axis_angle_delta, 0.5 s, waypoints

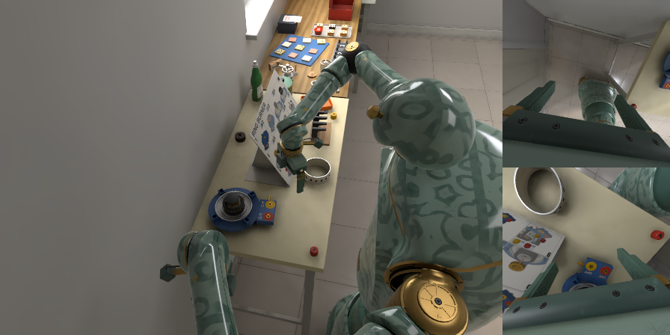R 386 -286 137, 1 1 -100, -63 78 0, 110. L 448 226 288, 0 0 -100, 0 -100 0, 110. Base. Camera 233 536 1102, 22 -64 -74, -96 -25 -7

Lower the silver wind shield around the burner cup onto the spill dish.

right position: -6.2 -9.9 -5.7; rotation: 0.00 0.03 -1.00 23.9
left position: 0.0 0.0 0.0
base: 0.0 0.0 0.0
